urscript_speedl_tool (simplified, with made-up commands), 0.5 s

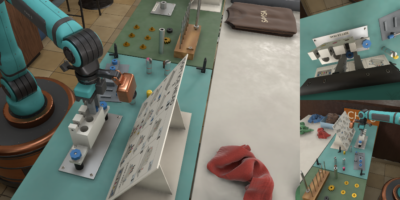R -173 640 615, 0 100 0, 26 0 97, 21. Camera 1572, 0 70 71, 100 0 0

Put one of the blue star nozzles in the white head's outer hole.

speedl(in_tool([0.000, 0.000, 0.002, 0.00, 0.00, 0.00]), a=5)
rq_move(170)
